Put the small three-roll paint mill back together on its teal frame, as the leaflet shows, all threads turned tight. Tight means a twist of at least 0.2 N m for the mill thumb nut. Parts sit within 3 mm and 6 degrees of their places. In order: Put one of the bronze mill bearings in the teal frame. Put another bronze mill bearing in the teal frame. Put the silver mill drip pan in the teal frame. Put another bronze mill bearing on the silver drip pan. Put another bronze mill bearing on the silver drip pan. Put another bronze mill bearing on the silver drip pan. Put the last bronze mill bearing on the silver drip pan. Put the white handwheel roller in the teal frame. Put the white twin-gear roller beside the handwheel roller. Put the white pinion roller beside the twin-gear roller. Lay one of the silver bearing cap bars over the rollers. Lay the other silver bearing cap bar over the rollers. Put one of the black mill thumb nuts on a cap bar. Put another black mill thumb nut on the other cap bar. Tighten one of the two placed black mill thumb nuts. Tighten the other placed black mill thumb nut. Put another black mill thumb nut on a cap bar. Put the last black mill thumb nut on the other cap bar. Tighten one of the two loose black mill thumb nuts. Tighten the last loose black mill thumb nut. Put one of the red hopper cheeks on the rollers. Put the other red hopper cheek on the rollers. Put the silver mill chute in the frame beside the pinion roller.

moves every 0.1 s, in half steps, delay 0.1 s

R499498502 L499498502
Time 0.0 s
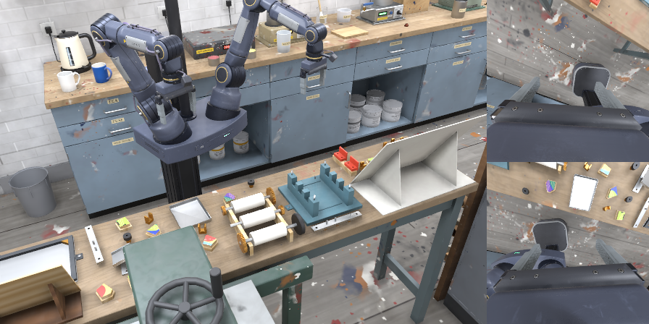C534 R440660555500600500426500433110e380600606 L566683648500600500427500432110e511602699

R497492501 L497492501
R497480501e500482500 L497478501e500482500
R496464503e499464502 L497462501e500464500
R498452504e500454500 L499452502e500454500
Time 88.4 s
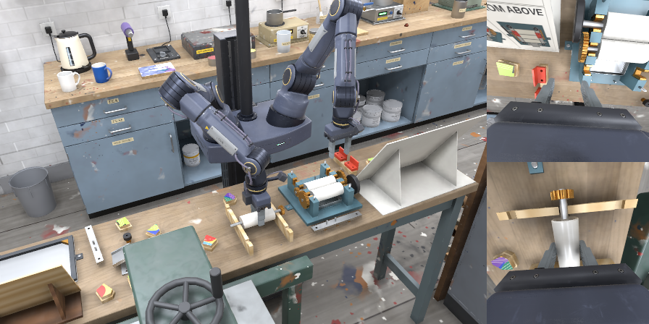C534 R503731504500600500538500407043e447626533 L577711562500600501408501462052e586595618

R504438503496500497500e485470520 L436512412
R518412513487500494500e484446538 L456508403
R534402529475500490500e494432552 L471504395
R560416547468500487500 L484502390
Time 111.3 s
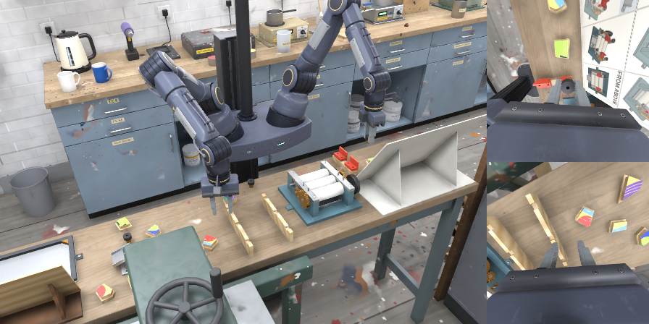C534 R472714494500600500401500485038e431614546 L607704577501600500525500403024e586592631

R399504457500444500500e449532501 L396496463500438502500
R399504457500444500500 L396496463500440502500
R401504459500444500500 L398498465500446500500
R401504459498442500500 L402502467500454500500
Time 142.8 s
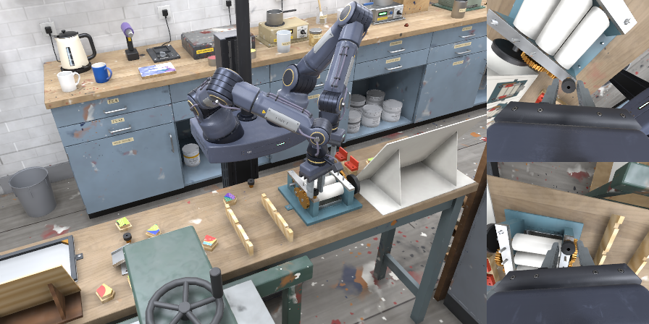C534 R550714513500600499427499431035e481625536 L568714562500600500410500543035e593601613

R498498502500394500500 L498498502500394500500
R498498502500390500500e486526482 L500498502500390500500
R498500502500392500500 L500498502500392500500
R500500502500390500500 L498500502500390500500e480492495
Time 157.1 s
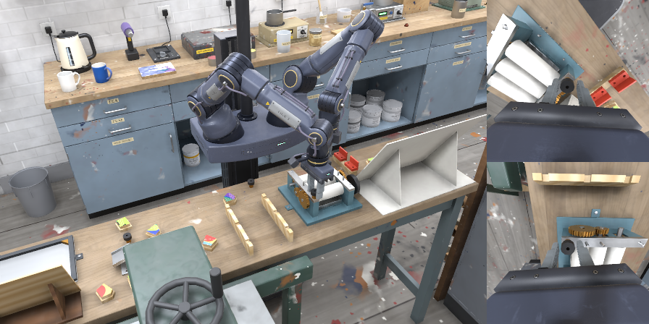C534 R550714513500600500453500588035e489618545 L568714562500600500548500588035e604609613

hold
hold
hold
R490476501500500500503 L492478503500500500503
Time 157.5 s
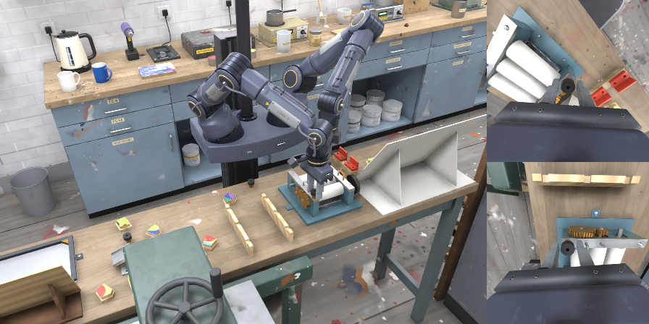C534 R550714513500600500453500588035e489618545 L567714562500600500548500588035e604609613

R474456498500496500500 L482460501500496500500
R440460493500488500500 L452466499498478500500
R405482488500480500500 L423486499500458500500
R387498484500474500500 L406500496500444500500
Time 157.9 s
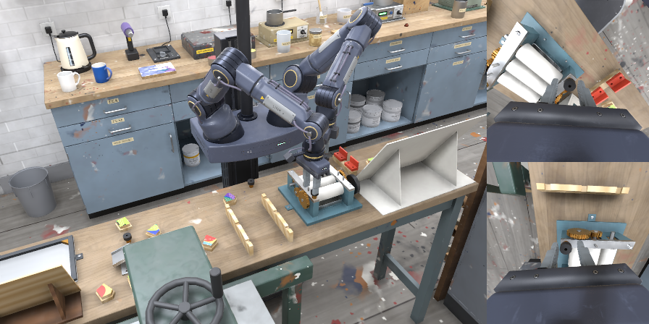C534 R544708513500600500449500586038e484613546 L563709562500600500542500591038e601606614

R385502485500470500500 L402504496500434500500
R385504487500468500500 L401508498500428500500
R389504488500468500500e419488502 L405508498500428500500
R387504486500468500500e419492504 L405508498500428500500
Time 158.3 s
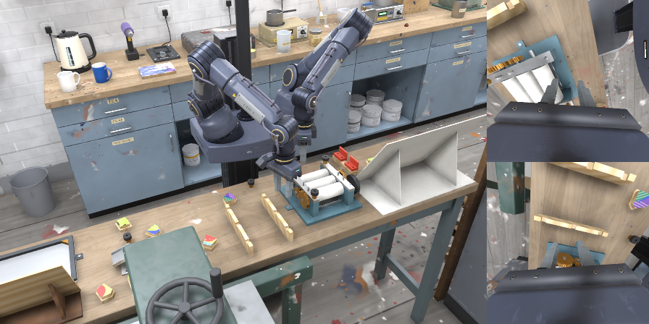C534 R521709509500600500433500574038e467607547 L543710561500600500498500600038e590605603

R389502486500468500500 L405508498500428502500
R389502488500470502500 L405508498500428502500
R389504488500468502500 L405510498500428500500e421504458
R387504486500468500500 L405516498500426500500e417508460
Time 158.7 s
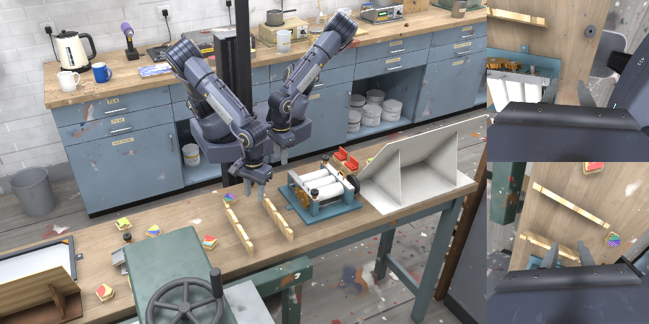C534 R498710506500600500418500557038e451605549 L524712560500600500449500586038e575604593

R389504486502468500500 L409522497500430500500
R387504486500468500500 L417536498498436500500
R389504488500468502500 L429546500498448502500
R389502488500468502500 L453550501498470502500
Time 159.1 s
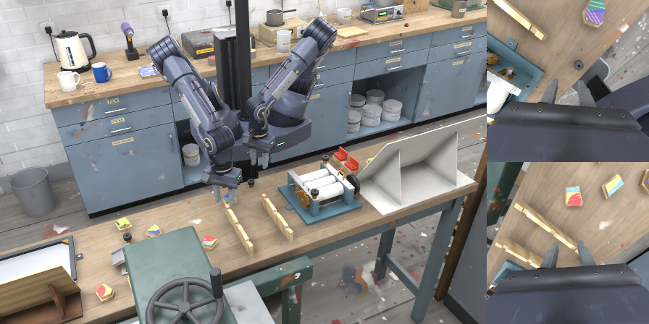C534 R474711502500600500407500536038e438604553 L505717559501600501414500551038e557606585

R389502486500468502500 L478546501500488502500
R391502486500468500500e451510515 L494528501
R391502488500468500500e452514513
R389504488500468500500 L501500504500500500500
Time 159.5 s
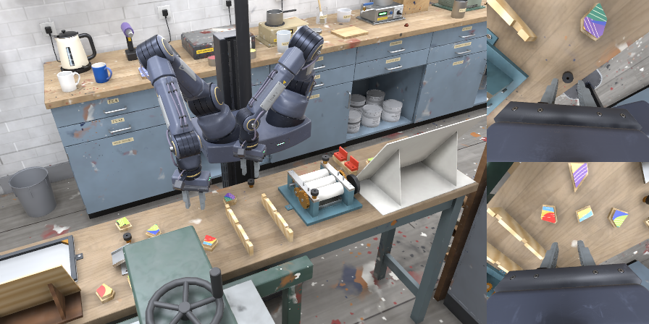C534 R451712499500600500401500513038e428605557 L498726559500600501408500538038e548611581

R387504488500468502500 L502498502
R389504488500468502500
R389504486500468500500
R391506486498468500500
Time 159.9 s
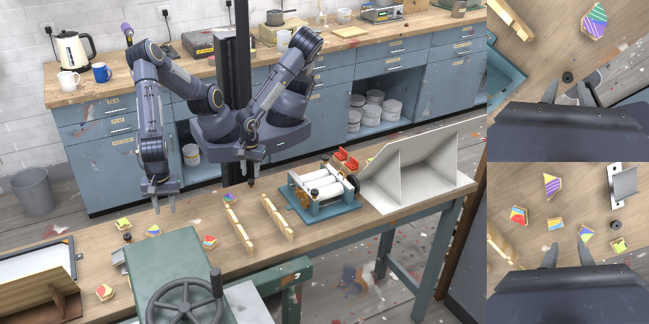C534 R427713496500600500400500491038e419608559 L498726559500600501408500538038e548611581

R393512488498468502500
R398528489500470502500
R409544489500476502500
R438552493500486500500e464550483
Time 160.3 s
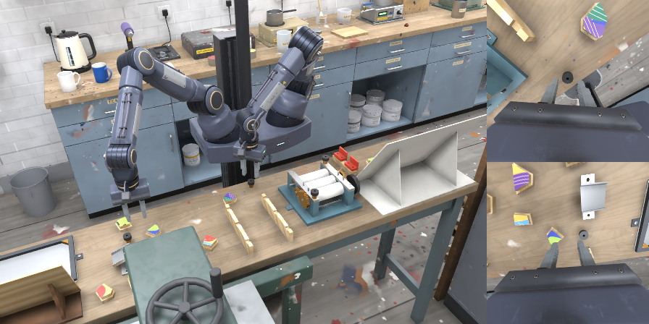C534 R404716493500600500405500469038e411615559 L498726559500600501408500538038e548611581

R470550500e474540486
R490530503498498502500
R498510502
hold
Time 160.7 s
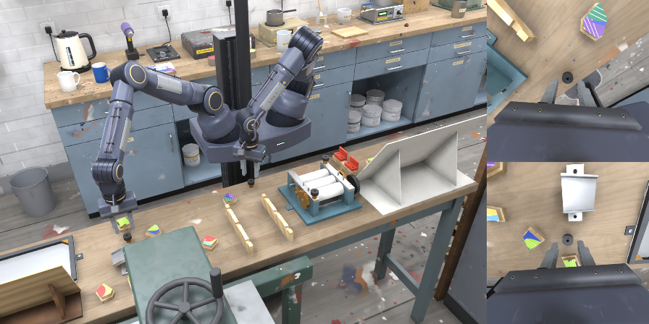C534 R395726492500600500407500462038e406623556 L498726559500600501408500538038e548611581

R502498502500500500500
R502498502
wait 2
R504496503 L501498504
R506496503 L503498505
hold
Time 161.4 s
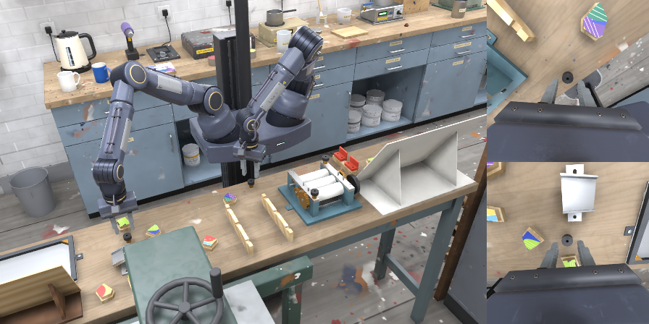C534 R396726492500600500407500462038e406623556 L498726559500600501408500538038e548611581

hold
hold
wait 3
R499514504 L502514502
R499528506 L500530502
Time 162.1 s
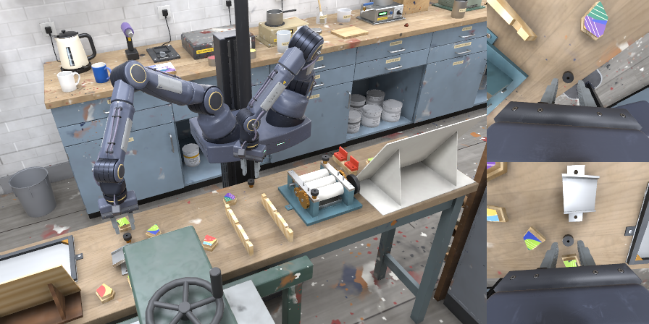C534 R396726492500600500407500462038e406623556 L498726559500600501408500538038e548611581

R499538504 L499538504
R500536502 L500536502
R502528502 L501530504
R502518502 L502520502
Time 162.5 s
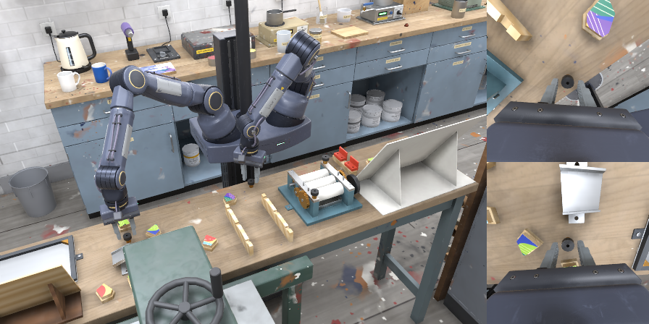C534 R396733492500600500407500462038e405626554 L498733559500600501408500538038e545614578

R502508502 L501510504
L502502502
hold
R501498504500500500462 L502500502498500500462
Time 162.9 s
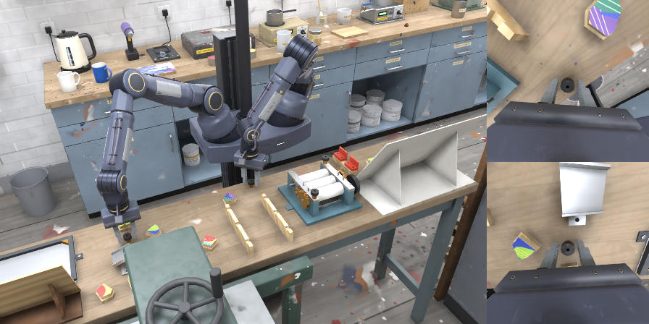C534 R396736492500600500407500462038e405628553 L498736559500600501408500538038e543616577

hold
L500498502
R500498502
hold
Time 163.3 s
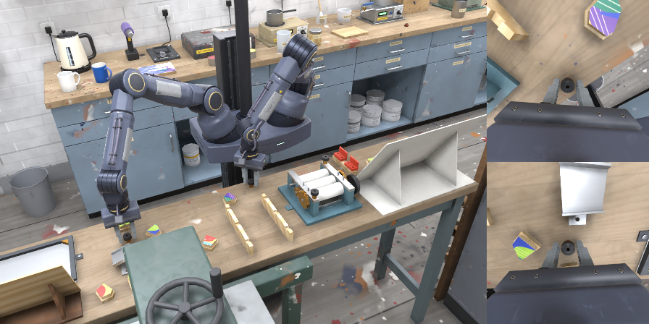C534 R396736492500600500407500462027e405628553 L498736559500600500408500538026e543616577

hold
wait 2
R502470502500498500500 L502474502500496500500
R504440503500494500500 L504448503500490500500
R511412506500478500500 L506426501500470502500e532462531
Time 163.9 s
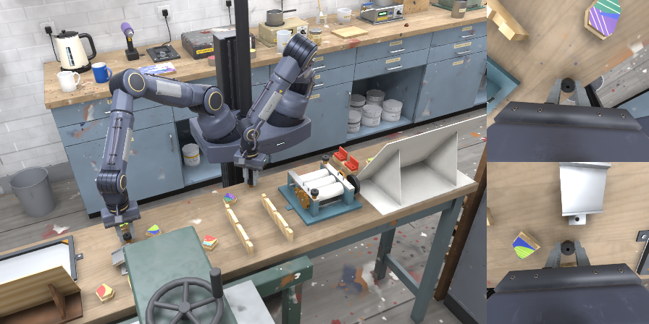C534 R396735492500600500408500462026e405627553 L498735559500600500407500537024e543615578

R521402511500460500500 L512420498500448500500e531458539
R536402517500446500500 L523418493500434500500
R555412524500440500500 L532420490500426500500
R576434531500440500500 L547432485500424500500
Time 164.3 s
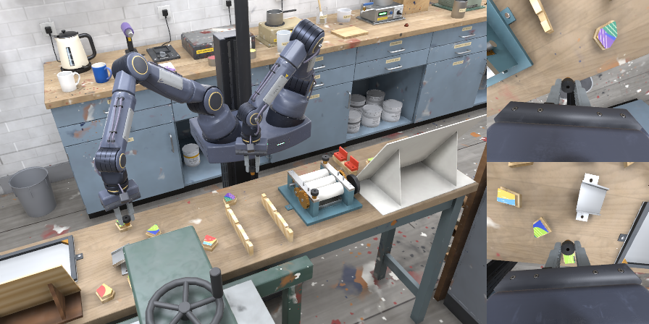C534 R400716494500600500421500439026e408616561 L501718558500600500400500505024e550605587

R592456538500438500500 L560444478500422500500
R599476541500438500500 L572462474500422500500
R601488543500438500500e515476522 L579474471500420500500
R601494543500438498500 L581486471500422500500
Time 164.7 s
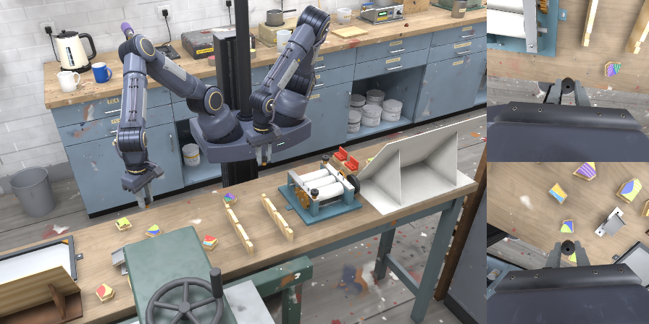C534 R418706501499600499455499411026e414606568 L512707554500600500413500451024e556598596

R599496543502438498500 L581492471500424500500
R603496543502438500500 L581496469500424500500
R603496543500438500500 L583496470500422500500
R605494546500438498500 L585496470500420498500
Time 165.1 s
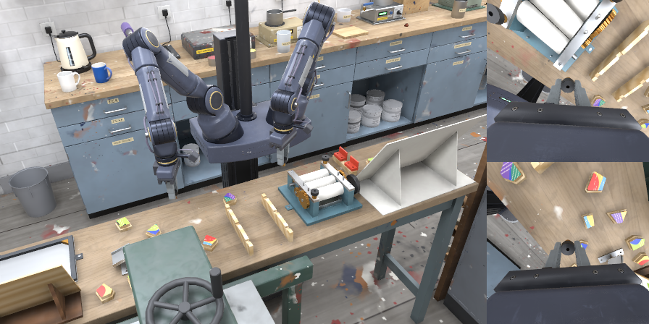C534 R438705509500600500498500400026e417603571 L529705547499600500453500412024e560596599

R601494545500440498500 L581496471498424498500
R603496543500438500500 L581496469498422498500e517504496
R601496543500438500500 L581494469500424500500e517506492
R603496543500438500500 L585494470500422500500e514508490
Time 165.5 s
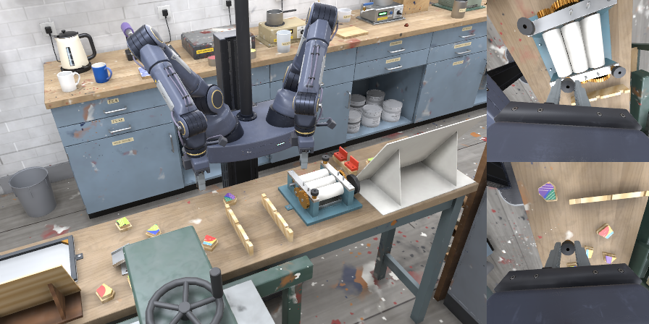C534 R459704518500600500542500409026e420601569 L546704541500600500508500400024e563597600

R603496543500438498500 L583496470500422500500
R601496543500438498500e519522452 L581498471498422500500
R603496545500438500500e524526445 L581498469498422500500
R603496545500438500500 L581500471500428498500
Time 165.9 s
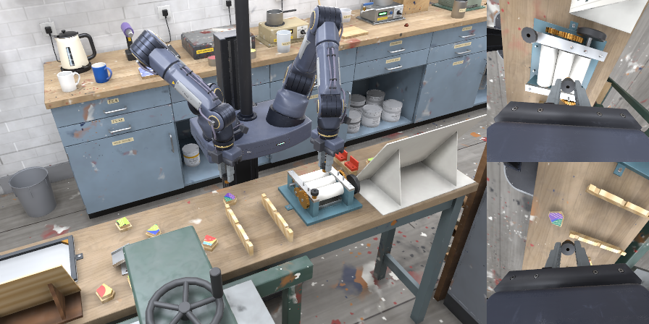C534 R481704526500600500577500437026e424604562 L563704534499600500560500420024e566598597

R601496543500440500500 L577502473500442498500
R601494543500438498500 L564510477498464500500
R601496543500438498500 L547516485498484500500
R599496543500440500500 L525512494
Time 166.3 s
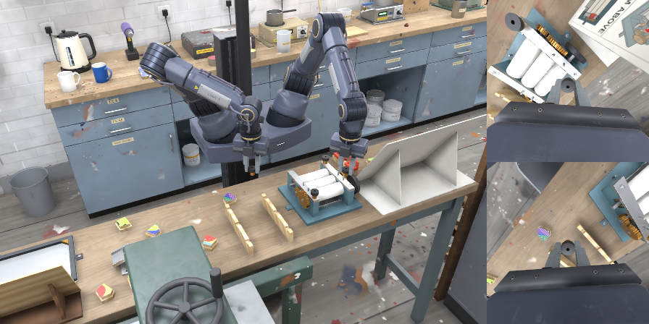C534 R502703535500600500597500478026e434609549 L579705528500600500588500452024e568603592

R601496543500440500500
R601500543500444498500
R595504540500454498500e587538460
R574512533500472500500e575534472
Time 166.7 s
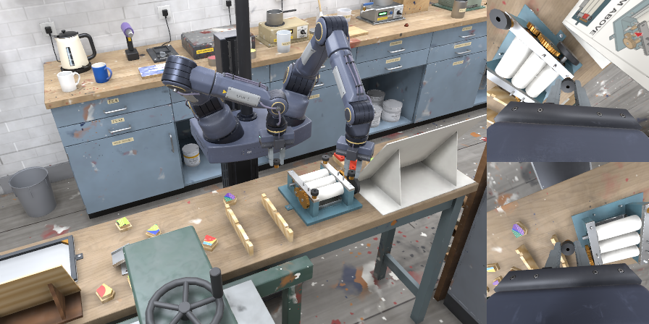C534 R523703544500600500598500521026e451616539 L583706526500600500589500454024e569604591

R553518524500488500500e559524484
R526512514e529512492
hold
hold
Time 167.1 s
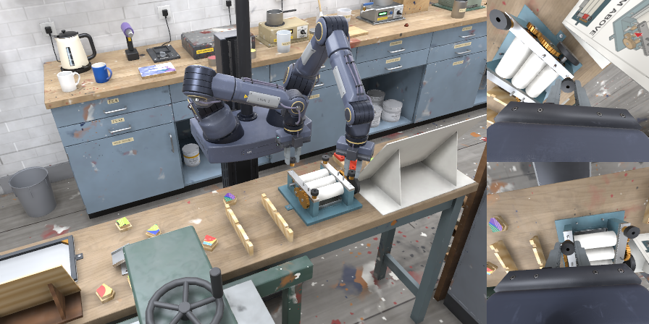C534 R535706549500600501594500533026e463621535 L583706526500600500589500454024e569604591

hold
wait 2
R498500502
L498498500
R498500500
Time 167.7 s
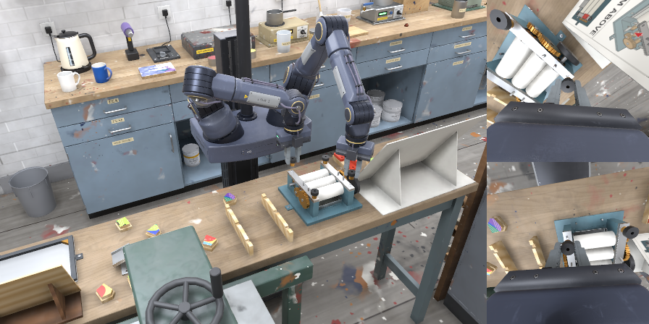C534 R535706549500600500594500533026e463621535 L583706527500600500589500454024e569604591

hold
hold
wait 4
R499516504 L498516502
R499534506 L496532501
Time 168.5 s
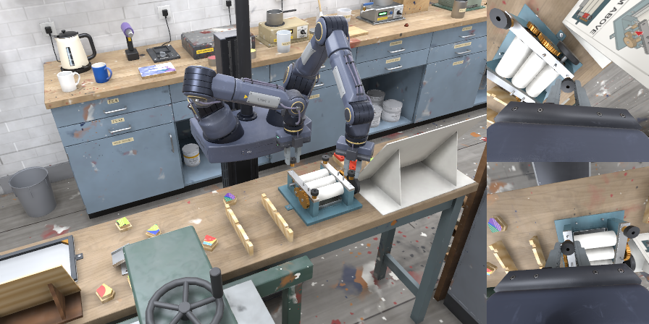C534 R535706549500600500594500533026e463621535 L582706526500600500589500454024e569604591

R499534506 L498532502
R500522502498498498500 L500522500
R498512502 L500512502500500500500
R498510502 L498510502
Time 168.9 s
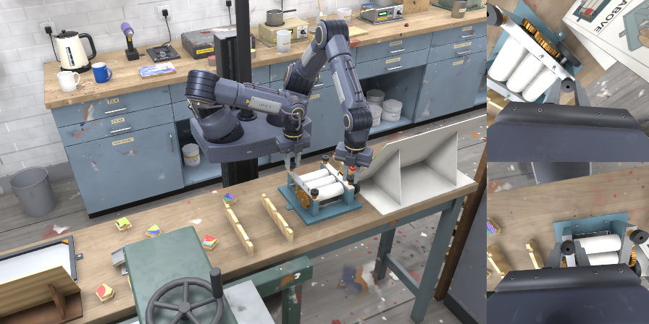C534 R535712549500600500594500533026e465623534 L582712526500600500589500454024e569606588

hold
hold
R498502502500542500500 L500502502500542500500
R498502502500584500500 L500502502500582500500
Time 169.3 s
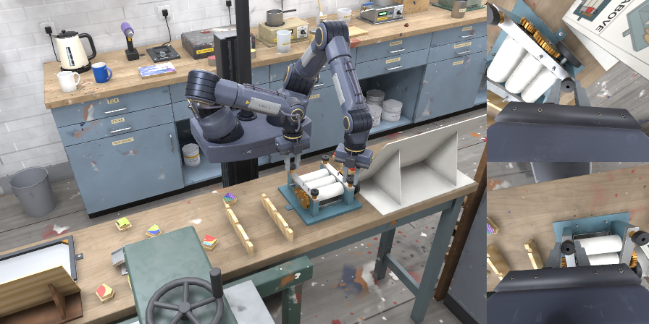C534 R535713549501600500594499534026e465623534 L582713526500600500589500454024e569607587

R498502502500602500500e510480516 L500502502500602500500
R498502502502606500500 L500502502500606500500
R498502502502604500500 L500502502500604500500
R498502502500604500500 L500502502500604500500
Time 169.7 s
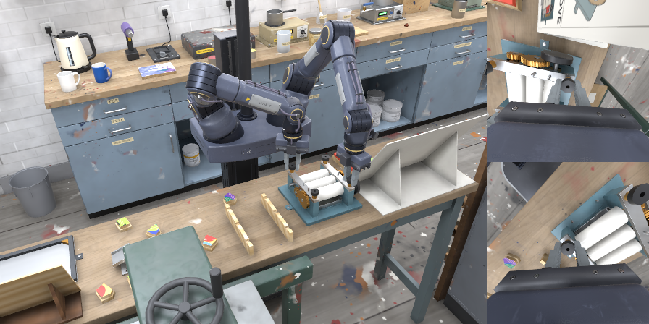C534 R535713549501600500595499469026e466619537 L582713526500600500542500409024e575608589

R498502502500604502500 L500502502500602500500e538514505
R498502502500604500500 L500502502500604500500
R498502502500606500500 L500502500500606500500
R498502502500604500500e516482518 L500502500500604500500
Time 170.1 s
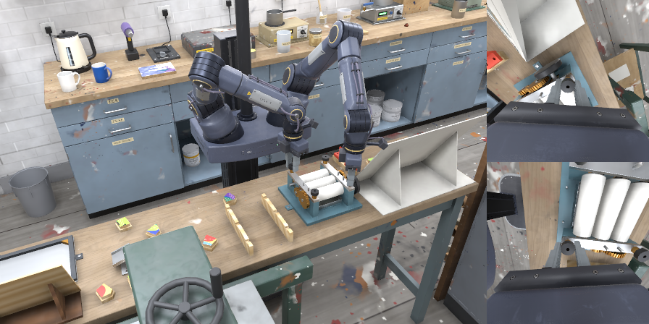C534 R535713549501600499549499413026e469613542 L582713526500600500470500405024e582610590

R497502504500606500500 L500502500500606500500
R497502504502604500500 L500502500500606500500
R497502504502606500500 L500502500500606500500
R497502504500606500500 L498502500500606500500
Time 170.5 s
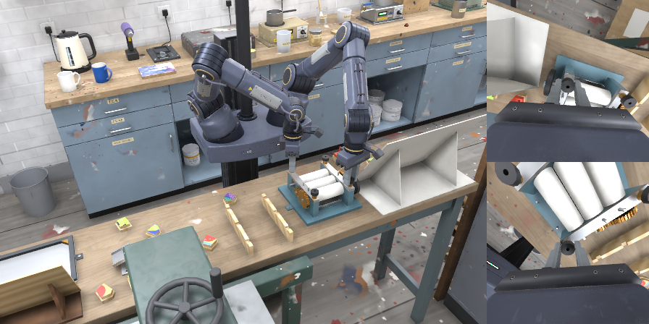C534 R535713549500600499477499403026e472609547 L582713526500600500413500450024e588612592

R497502504500606500500 L498500500500606500500
R497502504502604500500e515488520 L498500500500604500500
R497502504502606500500 L498500500500606500500
R497502504500606500500 L498500500500606500500
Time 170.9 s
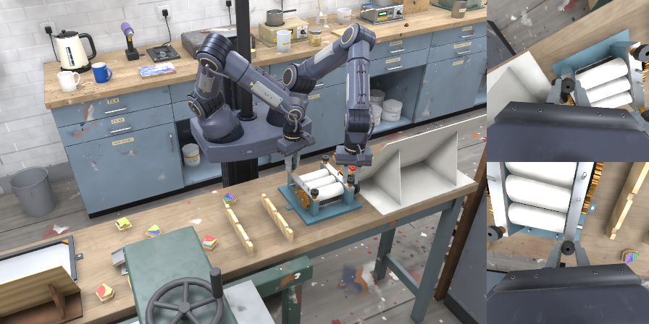C534 R535713549500600500417500444026e475604552 L582713526500600500402500522024e593614593

R497502504500602500500 L498500500500604500500e528524500
R497502504500596500500 L498500500500598500500
R497502504500562500500 L496500499500562500500
L496500499500524500500
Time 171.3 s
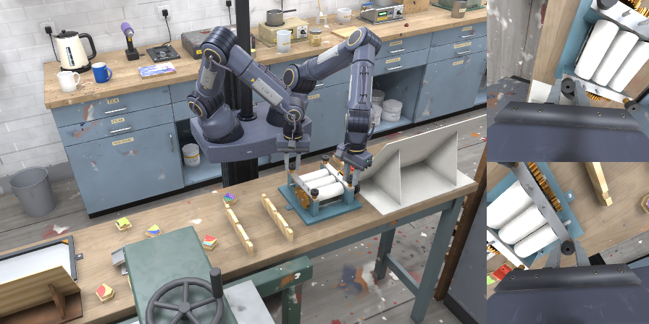C534 R535713549500600500401500514026e479601558 L582713526500600500443500582024e598618594

R497502504500506500500
hold
hold
R497502504500498500510 L496500499500500500511
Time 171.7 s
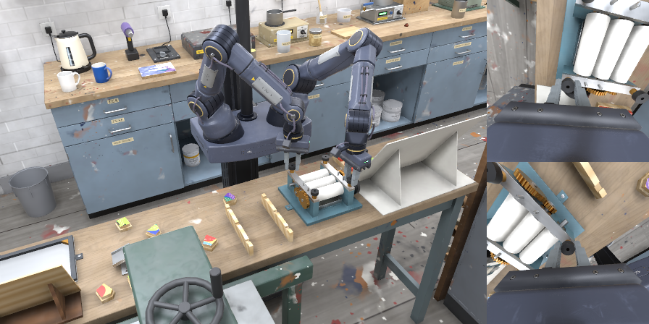C534 R535713549500600500403500526026e479601559 L582713526500600500452500588024e599619594

R497502504500498500509
hold
hold
hold
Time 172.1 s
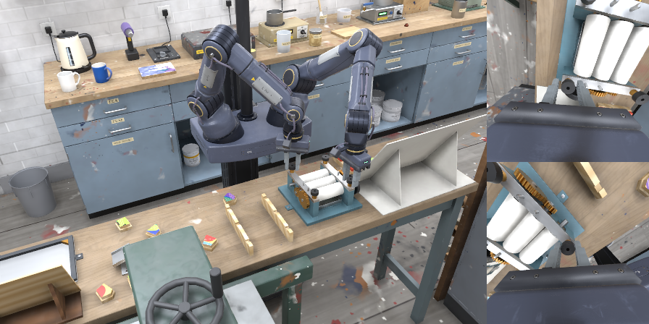C534 R535713549500600500403500525030e479601559 L582714526500600500452500588035e599619594

hold
R500498502500494500500 L500498502500494500500
R500498502500458500500 L500500502500462500500
R500498502500420500500 L500500502500424500500
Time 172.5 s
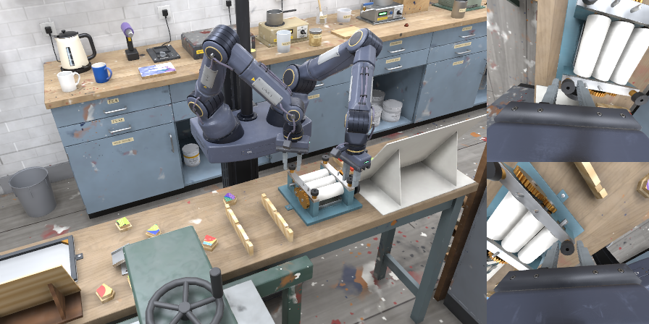C534 R535714549499600500402499521035e480601559 L582714526500600500449500586035e599619594

R498500502500398500500e479520465 L498498502500404500500
R498500500500394500500 L498496502498402500500
R498500500500394500500 L498498502500400500500
R500498502500396500500 L498498502500402500500
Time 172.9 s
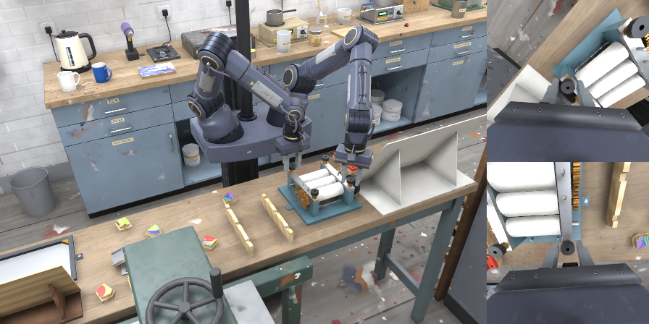C534 R535714549500600500413499451035e476604553 L582714526500600500406500535035e595616593

R498500502500394500500 L500498502500400500500e479490493
R498500502500392500500 L498498502500400500500
R498498502500394500500 L498500502500400500500
R500498502500396500500 L498498500500404498500
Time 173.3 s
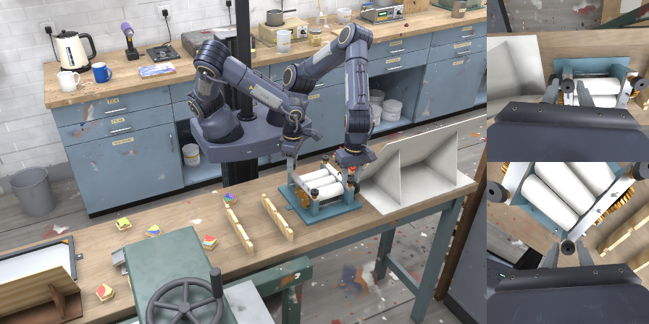C534 R535714549500600499471499404035e473608548 L582714526500600500406500465035e590613592

R500500502500394500500e484530469 L500498502500402500500
R500500502500396500500 L500498502500402500500
R498500502500396500500 L500498502500402500500
R498498502500396500500 L498498502500402500500
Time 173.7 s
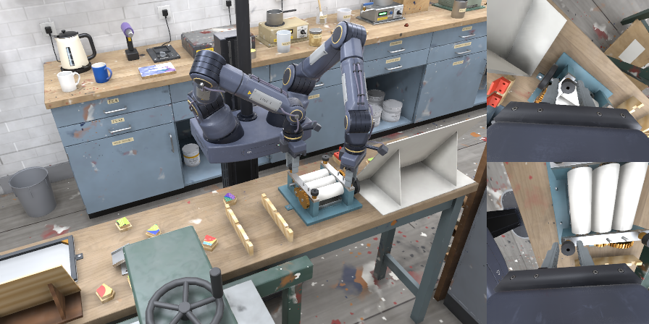C534 R535714549500600500545500411035e469613542 L582714526500600500452500412035e584610591

R500498502500394500500 L498500502500402500500e477494493
R500500502500396500500 L498500502500402500500
R500500502500394500500e490532474 L500498502500400500500
R500500502500394500500 L500498502500402498500
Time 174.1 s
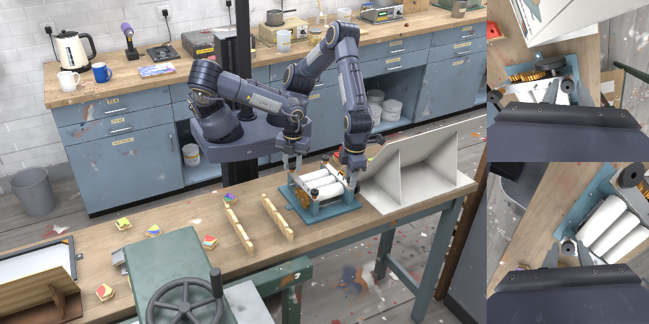C534 R535714549500600500594500466035e467618538 L582714526500600500522500402035e578609589

R498498502500396500500 L500498502500402498500
R498498502500394500500 L498500502500400500500
R500498502500394498500e487534478 L498500502498402500500
R500500502500400498500 L500498502500408500500
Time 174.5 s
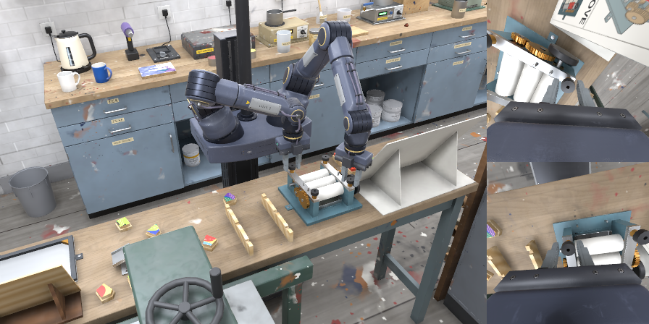C534 R535713549500600500591500540035e465623534 L582714526500600500580501441035e571607588

R500500502500438500500 L500498502500442500500
R500500502500474500500 L502500502500476500500
L499500504
hold
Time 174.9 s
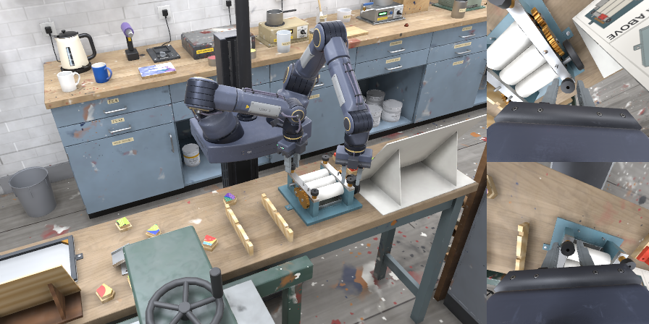C534 R535714549500600501570499572035e464628531 L582714526500600500596500472035e567607587

hold
R500500502498502500465 L500498502500500500465
hold
R500498502500500500500
hold
